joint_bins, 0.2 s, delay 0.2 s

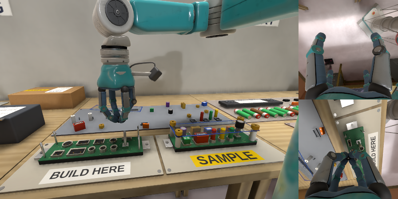R joints 80 63 -75 121 90 -83 -8, 393 -219 927, 1 0 -100, 14 99 0, 7, tips 0 -10 122, 11 0 123, 0 10 122, -10 0 123. L joints 89 103 -54 119 -59 107 -46, 311 399 1147, 0 0 -100, 0 -100 0, 126, tips 0 73 123, 73 0 123, 0 -73 123, -73 0 123. Torso joints 421. Base. Head -46 17. Camera 142 -67 1059, 67 -69 -29, -72 -70 0

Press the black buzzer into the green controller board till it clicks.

124 125 125 126 122 131 128 0 128 128 128 128 128 128 128 128 128 128 128 128 128 128 128 128 128 128 128 255 128 128 128 128 128 128 128 128 128 128 128 128 128 128 128 128 128 128
